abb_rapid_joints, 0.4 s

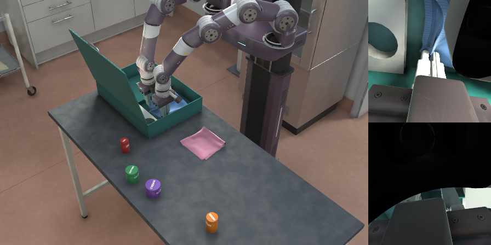R joints -3 79 0 85 0 22 -87, 466 -171 41, -11 0 -99, 99 0 -11, 36. L joints -29 73 31 38 2 40 -63, 481 -53 45, -5 0 -100, -100 0 5, 6. Torso joints 883. Base. Camera 1361 1156 1317, -47 -58 -66, -77 63 0
T_ROB_R: MoveAbsJ [-2.5,78.7,-0.2,85.3,0.2,22.2,-87.4], vmax, fine, tool0;
T_ROB_R: g_MoveTo 35.9;
T_ROB_L: MoveAbsJ [-29.2,72.8,31.4,37.6,2.2,40.5,-62.7], vmax, fine, tool0;
T_ROB_L: g_MoveTo 5.5;
Set_torso [883.0];
Set_base [0.0,0.0,0.0];

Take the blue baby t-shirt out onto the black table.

T_ROB_R: MoveAbsJ [-2.6,82.6,-0.2,81.3,0.4,22.5,-87.5], vmax, fine, tool0;
T_ROB_L: MoveAbsJ [-29.2,73.0,31.2,37.4,2.2,40.6,-62.8], vmax, fine, tool0;
T_ROB_L: g_MoveTo 7.0;
Set_base [0.0,-0.2,0.0];
